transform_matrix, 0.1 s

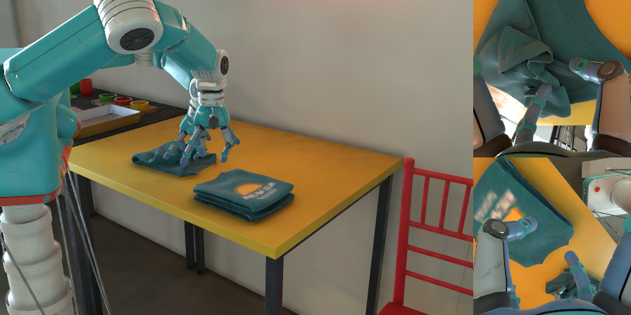R 474 -166 145, 0 1 -100, -61 79 0, 50, tips 0 -32 123, 96 0 108, 0 32 123, -92 0 113. L 452 145 50, -24 29 -93, 61 -70 -37, 31, tips 0 35 123, 97 0 108, 0 -10 123, -94 0 110. Base. Camera 290 -1194 534, 21 91 -36, 97 -23 -1
right matrix: -0.795 -0.607 0.004 0.474 -0.607 0.795 0.006 -0.166 -0.007 0.003 -1.000 0.145; gripper: 0.050; thumb: 0.000 -0.032 0.123; index: 0.096 0.000 0.108; middle: 0.000 0.032 0.123; ring: -0.092 0.000 0.113
left matrix: 0.757 0.609 -0.238 0.452 0.653 -0.701 0.286 0.145 0.007 -0.372 -0.928 0.050; gripper: 0.031; thumb: 0.000 0.035 0.123; index: 0.097 0.000 0.108; middle: 0.000 -0.010 0.123; ring: -0.094 0.000 0.110
base: 0.000 0.000 0.000

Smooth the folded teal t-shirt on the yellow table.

right ring: -0.095 0.000 0.109
left matrix: 0.757 0.630 -0.176 0.458 0.654 -0.725 0.216 0.138 0.008 -0.279 -0.960 0.051; ring: -0.095 0.000 0.108
